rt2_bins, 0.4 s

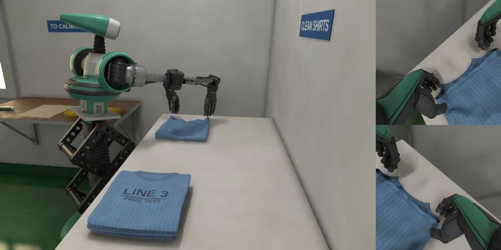R 625 -188 69, -36 -25 -90, 56 72 -42, 39, tips 15 20 124, 21 74 125, 4 74 125, -13 75 121, -28 77 109. L 487 -40 77, -25 -33 -91, -76 -51 40, 40, tips 15 -19 125, 21 -74 125, 4 -74 125, -13 -75 122, -28 -77 109. Base. Camera -531 -1499 589, 58 75 -32, 79 -61 0

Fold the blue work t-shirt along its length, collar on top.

0 126 131 122 127 129 127 150 128 128 128 128 128 128 128 128 128 128 128 128 128 128 128 124 128 119 126 132 132 149 128 128 128 128 128 128 128 128 128 128 128 128 128 128 128 128 128 128
